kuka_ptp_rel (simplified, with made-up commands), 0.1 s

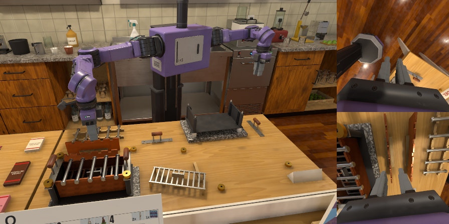R joints 106 98 74 84 53 110 59, 375 -643 146, 0 1 -100, -95 30 1, 30. L joints 106 86 84 131 -43 -118 -7, 375 316 211, 1 -1 -100, 100 -3 1, 18. Torso joints 752. Base. Camera 1112 -771 636, -73 47 -49, 54 84 0

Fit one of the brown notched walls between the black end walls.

R: PTP_REL {A1 -0.11, A2 -0.46, A3 -0.87, A4 -1.24, A5 1.07, A6 -1.18, A7 0.49}
L: PTP_REL {A1 0.18, A2 0.51, A3 0.04, A4 0.58, A5 -0.53, A6 0.02, A7 0.35}
